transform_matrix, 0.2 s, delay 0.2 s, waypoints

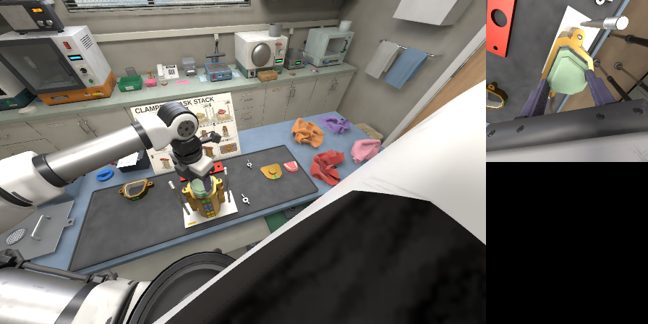R 549 -91 189, 0 0 -100, -91 -40 0, 59. Base. Camera 235 -44 610, 55 -37 -75, -56 -83 0
matrix: 0.405 -0.914 -0.005 0.549 -0.914 -0.405 0.004 -0.091 -0.005 0.003 -1.000 0.189; gripper: 0.059
base: 0.000 0.000 0.000

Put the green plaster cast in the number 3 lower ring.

matrix: 0.410 -0.912 0.000 0.550 -0.912 -0.410 -0.005 -0.092 0.004 0.002 -1.000 0.186; gripper: 0.053
base: 0.000 -0.001 0.000
